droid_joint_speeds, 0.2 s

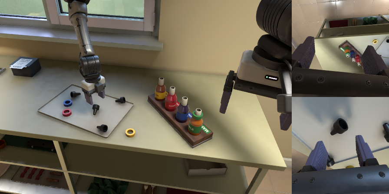R joints -9 52 -53 94 28 -48 -25, 187 -359 90, 0 0 -100, -95 30 0, 57. L joints 54 46 -62 109 67 -98 55, 483 234 457, 0 0 -100, 0 -100 0, 94. Torso joints 692. Base. Camera 849 169 718, -74 -31 -60, -40 92 2

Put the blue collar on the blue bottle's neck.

[0.00, 0.12, 0.14, -0.57, 0.57, 0.49, -0.04, 0.39, 0.00, 0.00, 0.00, 0.00, 0.00, 0.00, 0.00, 0.00, 0.000, 0.000, 0.000, 0.00]
